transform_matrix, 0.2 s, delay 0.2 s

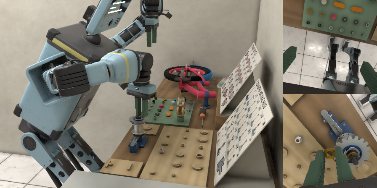R 415 -239 152, 0 0 -100, -91 41 0, 18. L 354 213 354, 0 0 -100, 0 -100 0, 110. Base. Camera 715 -1389 627, -24 92 -32, 97 25 -1
right matrix: -0.412 -0.911 0.001 0.415 -0.911 0.412 0.001 -0.239 -0.001 -0.001 -1.000 0.152; gripper: 0.018
left matrix: 1.000 0.003 0.000 0.354 0.003 -1.000 0.001 0.213 0.000 -0.001 -1.000 0.354; gripper: 0.110
base: 0.000 0.000 0.000

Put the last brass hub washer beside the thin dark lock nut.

right matrix: -0.412 -0.911 -0.002 0.393 -0.911 0.412 0.003 -0.196 -0.002 0.003 -1.000 0.181; gripper: 0.000
left matrix: 1.000 0.003 0.001 0.354 0.003 -1.000 0.000 0.213 0.001 0.000 -1.000 0.354
